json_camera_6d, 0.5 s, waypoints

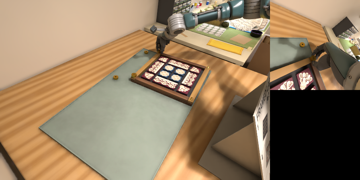R 145 -226 978, -4 72 69, -19 -69 70, 11, tips 10 35 123, 25 63 126, 6 58 124, -10 42 56, -22 42 51. Base. Camera 522, 3 -75 -66
{"arm": {"position": [0.145, -0.226, 0.978], "rotation": [-0.981, 0.101, -0.166, -0.189, -0.686, 0.703], "gripper": 0.011, "thumb": [0.010, 0.035, 0.123], "index": [0.025, 0.063, 0.126], "middle": [0.006, 0.058, 0.124], "ring": [-0.010, 0.042, 0.056], "little": [-0.022, 0.042, 0.051]}, "base": [0.000, 0.000, 0.000]}

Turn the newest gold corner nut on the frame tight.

{"arm": {"position": [0.143, -0.226, 0.977], "rotation": [-0.993, -0.101, 0.061, 0.114, -0.684, 0.721], "gripper": 0.000, "thumb": [0.024, 0.066, 0.108], "index": [0.020, 0.043, 0.117], "middle": [0.006, 0.046, 0.118], "ring": [-0.010, 0.042, 0.056], "little": [-0.022, 0.042, 0.051]}, "base": [0.000, 0.000, -0.001]}
